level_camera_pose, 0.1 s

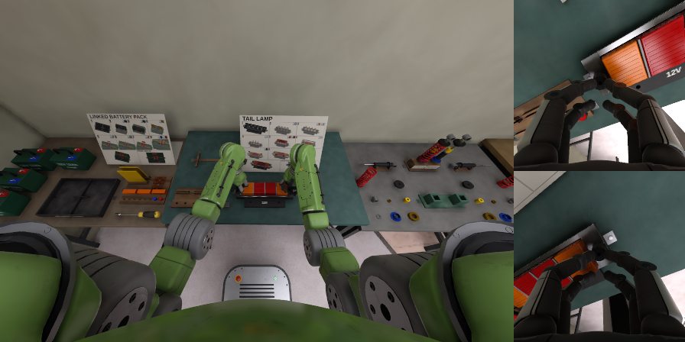R 160 757 391, -3 100 -3, 88 1 -48, 12, tips 18 -13 146, 18 15 146, -18 14 147, -18 -14 146. L -97 755 395, -3 100 -3, 86 1 -50, 9, tips 19 14 147, 18 -12 146, -18 -13 146, -18 13 147. Base. Head 0 57. Camera 822, 0 84 55, 100 0 0
R540689348497600497588501452012t500500500i500500500m500500500r500500500 L476689349497600497586501450009t500500500i500500500m500500500r500500500 B500500500 E500500

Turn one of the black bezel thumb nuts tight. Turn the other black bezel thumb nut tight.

R539690349496600497552500414015t500496502r500499500 L474691350495600497549500413014i500496503 E500499
